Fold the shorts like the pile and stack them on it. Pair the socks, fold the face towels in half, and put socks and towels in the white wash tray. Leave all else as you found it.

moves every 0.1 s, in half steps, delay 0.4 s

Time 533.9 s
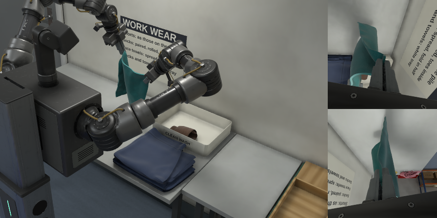C532 R498700632462580547445521419003e548642540 L469683659532593520554465576003e384612648

R532470498491510469500 L512520496
R531470500491512469500 L513522494498502496500
R527470502491512469500 L512520496498502496500
R516480501495508478500 L507512497
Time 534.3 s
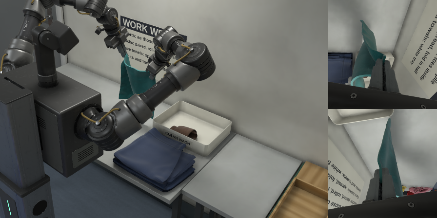C532 R505694631484589543444528422003e539629542 L471686659535592517555466576003e384615650

hold
R503500499
R503502499500500500500
hold
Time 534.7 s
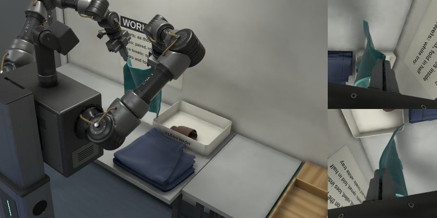C532 R509689631503592539445534424003e529620545 L473690658537592515555465576003e386618652

hold
hold
hold
L500500500
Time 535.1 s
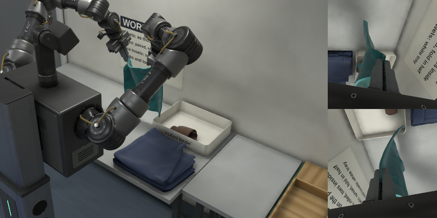C532 R510690631503592539445534424003e528620546 L473690658537592515555465576003e386618652

hold
L497500501
hold
hold
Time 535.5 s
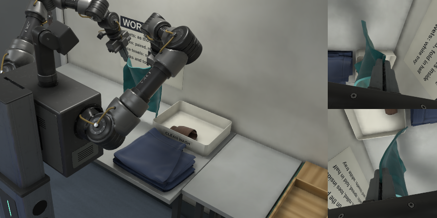C532 R509690631503592539445534424003e528620546 L473690658537592515555465576003e385618652

hold
hold
hold
hold
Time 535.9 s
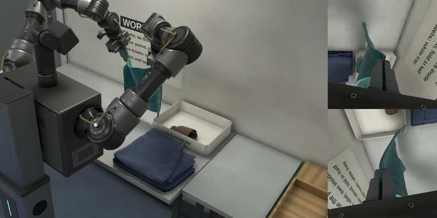C532 R509690631503592539445534424003e528620546 L472690658537592515555465576003e385618652

hold
hold
hold
hold
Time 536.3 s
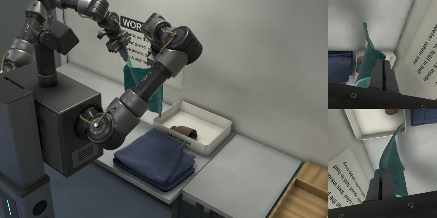C532 R509690631503592539445534424003e528620546 L472690658537592515555465576003e385618652

hold
hold
hold
hold
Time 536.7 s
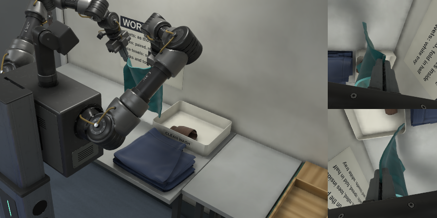C532 R509690631503592539445534424003e528620546 L472690658537592515555465576003e385618652

hold
hold
hold
hold
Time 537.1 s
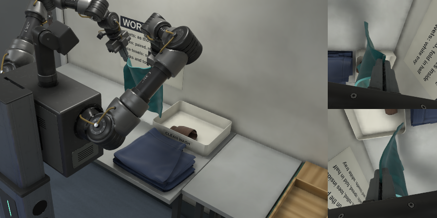C532 R509690631503592539445534424003e528620546 L472690658537592515555465576003e385618652

hold
hold
hold
hold
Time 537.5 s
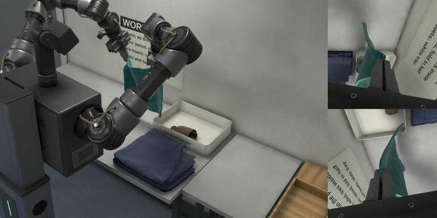C532 R509690631503592539445534424003e528620546 L472690658537592515555465576003e385618652

hold
B500500497
B500500484
B500500466
R505498496 L505500496 B500500451
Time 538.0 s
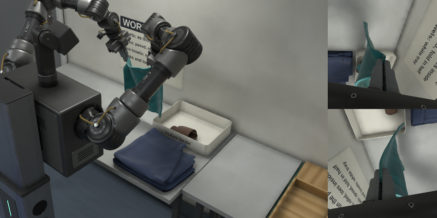C532 R509690631503592539445534424003e528620546 L472690658537592515555465576003e385618652

B500500448
L505498496 B500500456
B500500475
R492500505
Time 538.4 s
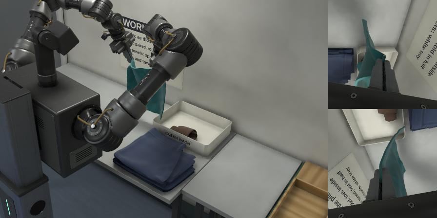C532 R519690621507592539437534430003e529620536 L485690651538592511562466570003e395618654

L491500506
hold
hold
hold
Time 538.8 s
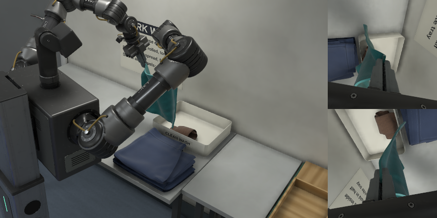C532 R526690612509592539433534434003e530620525 L494689645538592509567466566003e407618654

hold
R523500500500498500500 L518496502502498501500
R548500502498496499500 L537494501502496501500
R567502501498496499500 L550494498501494503500
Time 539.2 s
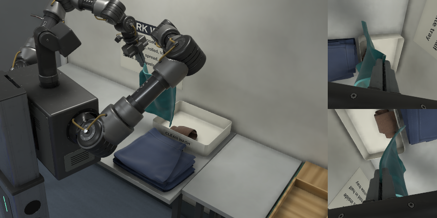C532 R525690613509592538433534434003e530620525 L493689645538592509567466566003e406618654

R568502500499498497500 L553496498502494504500
R564500499499498497500 L549496500503494502500
R558498501499496497500 L545496499503494502500
R560500502498496496500 L542496500502494501500
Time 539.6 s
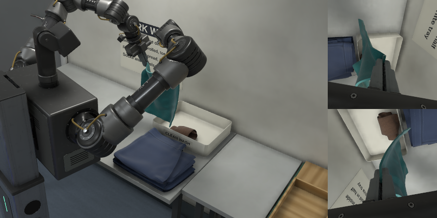C532 R534690614508592538435534432003e531622525 L500688646537592511565466568003e412618651

R560502502498496496500 L545498499502494501500
R560502502499496497500 L547500501502494501500
R557502502499496497500 L545500499503494502500
R556504501499496497500 L543504498502494501500
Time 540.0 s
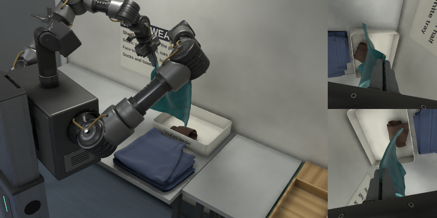C532 R546690614509593537438534430003e533624525 L509688646535593514563466570003e422618645

R553510502499496497500 L543508498502494501500
R553518502499496497500 L542516500502494501500
R553526505499496497500 L542524500502494501500
R552532504500496500500 L540532499500494500500
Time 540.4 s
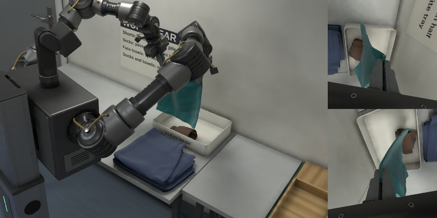C532 R558691614509593536440534428003e533626528 L518688646533593516560466572003e431620639

R550536503500496500500 L539536501500494500500
R549538504501494498500 L538540500
R545538504499494497500 L536540499502496501500
R529526502 L524526499
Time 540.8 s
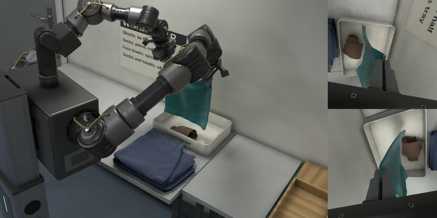C532 R568696615508593536442534426003e535630531 L526694646532593518557466575003e440625633

L510510499
L497498501501498498500
L496498500
hold
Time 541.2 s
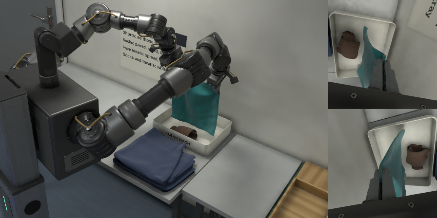C532 R575703615508593536445534424003e537636535 L532700646530593519556466576003e448632629

hold
hold
hold
R499498497 L498500499
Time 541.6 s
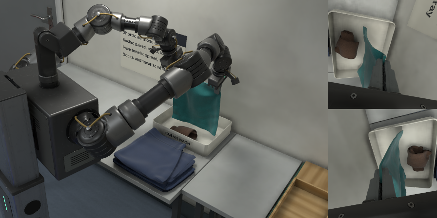C532 R575702615509593536445534424003e537636535 L532700646531593520555465576003e448632629

hold
L501500498
hold
hold
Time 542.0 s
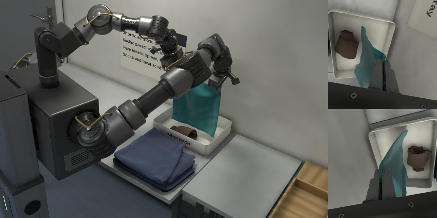C532 R575702615508593536445534424003e537636535 L532700646531593520555466576003e448632629

hold
hold
hold
hold
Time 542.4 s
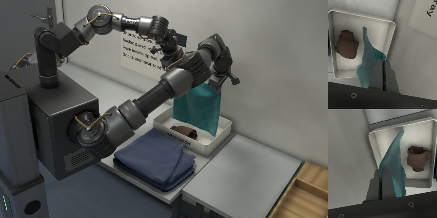C532 R576702615508593536445534424003e537636534 L532700645531593520555466576003e448632629

hold
hold
hold
hold
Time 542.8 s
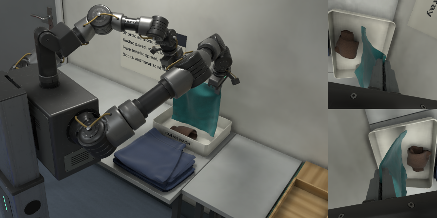C532 R576702615508593536445534424003e537636534 L532700645531593520555466576003e448632629

hold
hold
hold
hold
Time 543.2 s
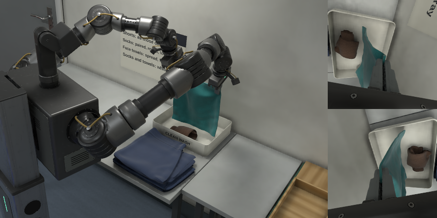C532 R576702615508593536445534424003e537636534 L532700645531593520555466576003e448632629

hold
hold
hold
R490512496 L490512496e492494509
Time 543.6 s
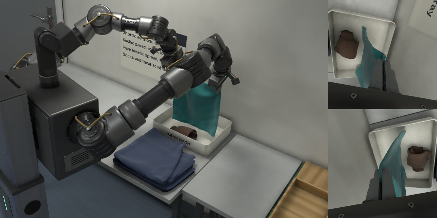C532 R576702615508593536445534424003e537636534 L532700645531593520555466576003e448632629

R484524492 L484524492e487496518
R482530491 L482530491
R490528494 L488528493
R494526499 L495526497
R499524502501498498500 L499524502
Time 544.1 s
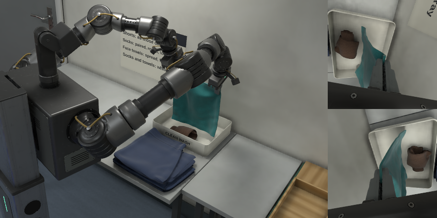C532 R575704615508593536445534424003e538637533 L531702645531593520555465576003e447631631

R502522504 L501522506501500498500
R504520505504500498500 L503520507
R506516509504500498500 L506518509502500497500
R510514511 L512514512
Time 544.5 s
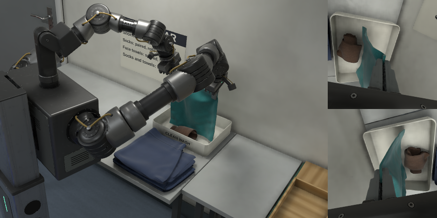C532 R573710614509593536445534424003e540639531 L529708644531593520555466576003e446633634

R513512517502500497500 L514512516504498498500
R517512522504500498500 L516510519504498498500
R519512523504500498500 L517512522504500498500
R521514523504500498500 L519514526504500498500
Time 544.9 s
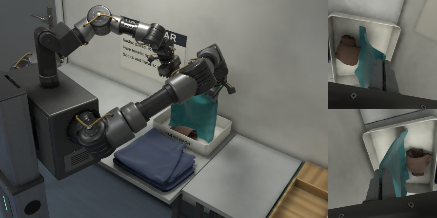C532 R574713615510592538445536425003e541642531 L531711646532592521555464575003e447636635

R520518524 L520518524504500498500
R523522528505500496500 L522522525505500496500
R523528528505500496500 L521528527505500496500
R523530528505500496500 L522530530505500496500
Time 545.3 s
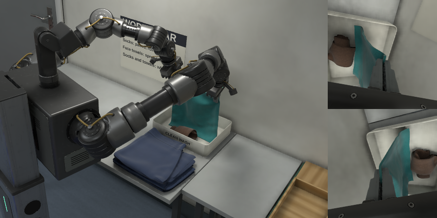C532 R577716619511591539446538425003e541645536 L534713649533592523554462575003e449639634

R521532527505500496500 L521532527505500496500
R518534525505500496500 L519534523505500496500
R516532519506500494500 L516536517505498496500
R514534516 L515534514505500496500
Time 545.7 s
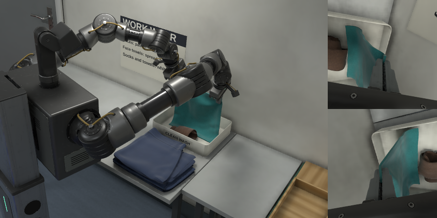C532 R582721625512590542446541426003e540652542 L538719655535590525554459574003e452645634

R512534515505500496500 L513534513505500496500e509540508
R512536512505500496500 L510534513505500496500e507542511
R508538510505500496500 L507538511
R506540506505500496500 L506540506505500496500
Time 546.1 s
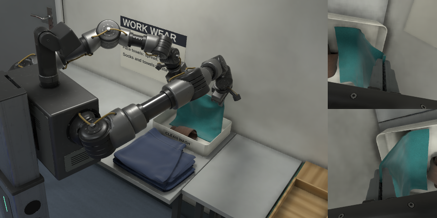C532 R585728629515589544448545428003e539658545 L542726659537589528552455572003e455652634

R501542498 L501544498
R496548491504500498500 L495548492
R491550488 L491550485502500497500
R489552484504500498500 L487550483
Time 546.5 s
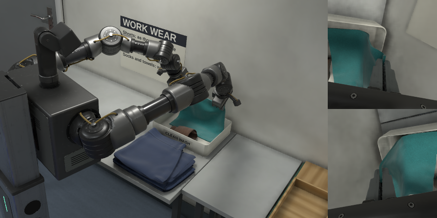C532 R587735631516587546448547429003e540664546 L543732661538587530552453571003e456659635

R487544483 L487546480
R485540479 L485540482
R484534481 L487536480
R485530479 L485532479
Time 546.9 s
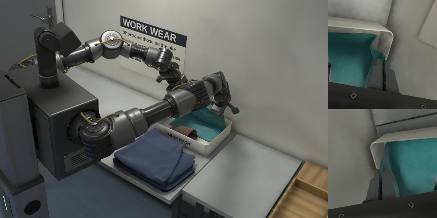C532 R586745629518586548449550430003e543669542 L542743659540586532551450570003e456664638

R490520487 L490520487
hold
hold
hold
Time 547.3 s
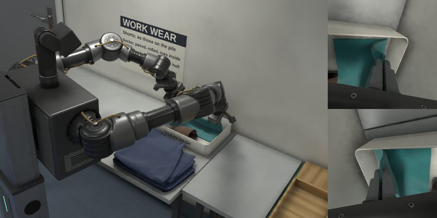C532 R583753625518586549449550430003e547671537 L539751655540586532551450570003e455667640

hold
R499504494 L496508488503500499500
R498510487503500499500 L492516479
R496514483504500498500 L490522475504500498500e502502497
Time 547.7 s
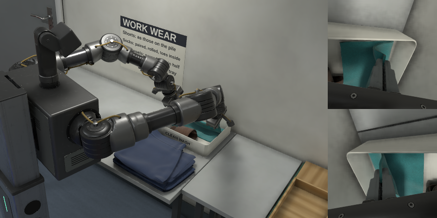C532 R582754624518586549449550430003e547672536 L539752655540586532551450570003e455667640

R496516483 L490522478504500498500
R493516484504500498500 L488522478504500498500
R492516486 L487524480
R491518485 L487524483501500498500
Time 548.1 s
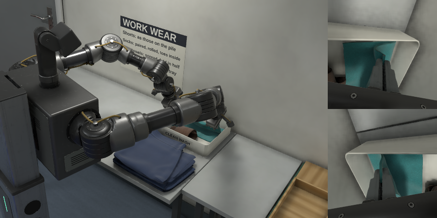C532 R582756623518585549449551431003e549673534 L538754652541585533550449570003e455668640

R490520487 L489524484
R489524484 L488522485
R488524485 L490522487
R492516490 L494514491
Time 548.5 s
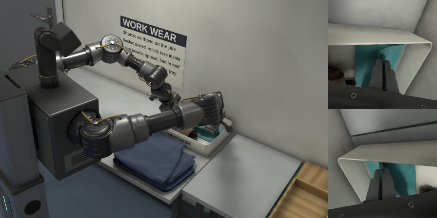C532 R581758620519584551450553431003e550674530 L536758648542584534550447569003e456670640

R498506496
L498500499
hold
hold
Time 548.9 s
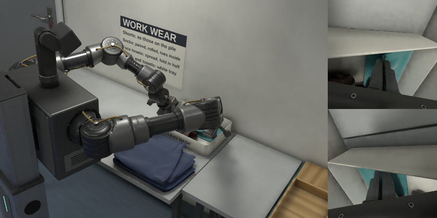C532 R579763617519584551450553431003e552676528 L534763645542584534550447569003e456672640

R500500500500500500513 L500498500500500500513
hold
hold
L500500500
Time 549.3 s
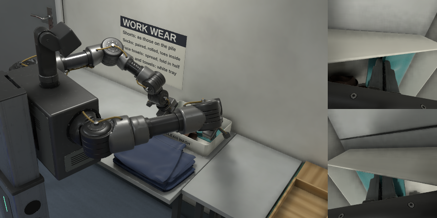C532 R579763617519584551450553431003e552676527 L533763645542584534550447569003e456672640

hold
hold
R494496494 L495496492
R490490487 L491492488
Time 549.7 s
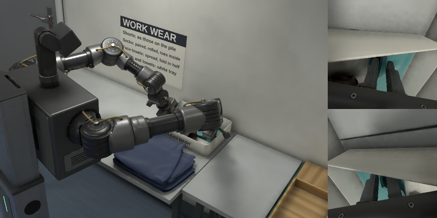C532 R579764617519584551450553431016e552676528 L533763645542584534550447569016e456672640

R487484483 L487484483
R487478480501500498503 L487480483500500500503
R485476482 L485476482
R487470480500500500508 L485472482500500500505
R484462481 L485460479e498464496
R483452478499500502506 L483450478500500500506e497456493
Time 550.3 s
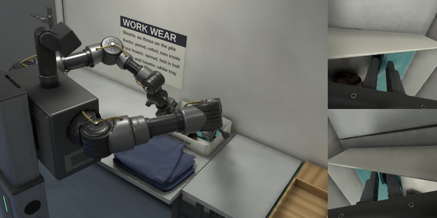C532 R577761614519584551450553432016e553674524 L532761642542584534550447569016e455670641

R484438481 L485436479e494450494
R487428483497498501508 L487430483499500502508e490450496
R490422489491500506500 L491422488490500508500e484444499
R494418494483500513507 L495420492482500515507e480446502
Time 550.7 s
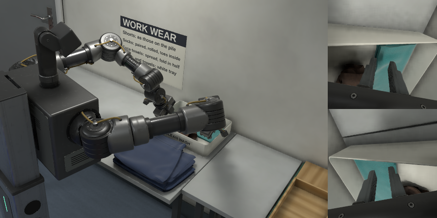C532 R574754610520584551450553432030e554669518 L529753638542584534550447569030e454663641

R498410496475500518500 L496410495475500518500e478444501
R496410495475500518500 L495412497476500516500
R495436497483500513500 L497436498484500511500
hold
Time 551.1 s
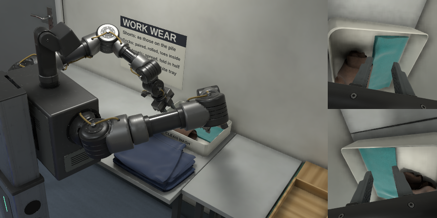C532 R572739607516587546448548429045e553658517 L527739635538588530552453571045e451652641

hold
hold
hold
hold
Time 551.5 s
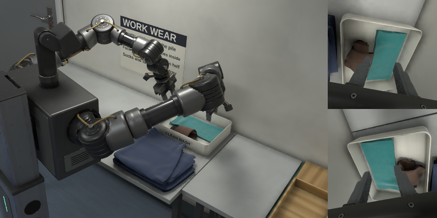C532 R571726606509593536445535424045e548649523 L526726635531593519555466576045e448646640

hold
R499498502 L498498499
hold
hold
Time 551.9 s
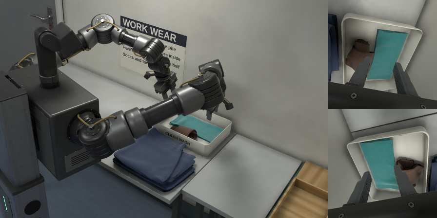C532 R571727606508593536445534424045e548649523 L526726635531593519555466576045e449646640

L497500501
R498500499
hold
B500500504
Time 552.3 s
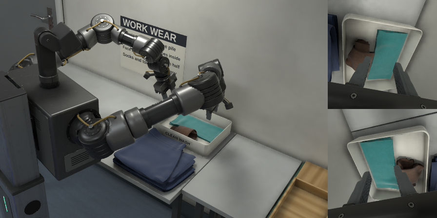C532 R571726607508593536445534424045e548649523 L526726634531593519555466576045e448645640

B500500518
R499498502 L499500502 B500500537
R496498507 L497500505500498500500 B500500554
B500500562
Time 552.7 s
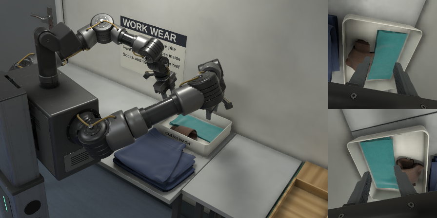C532 R571726607508593536445534424045e548649523 L526726635531593519555466576045e448645640

L496500502 B500500564
L498498499 B500500557
B500500542
R502500497 B500500524
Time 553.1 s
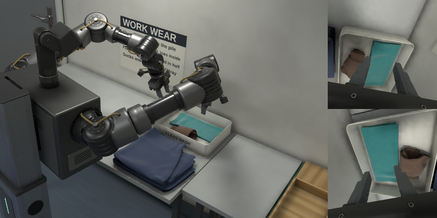C532 R559726629503593537456534417045e547649542 L510726650528593523544466583045e433646645

R502500497 L504500498
R506500494 L505500496
R505500496
hold
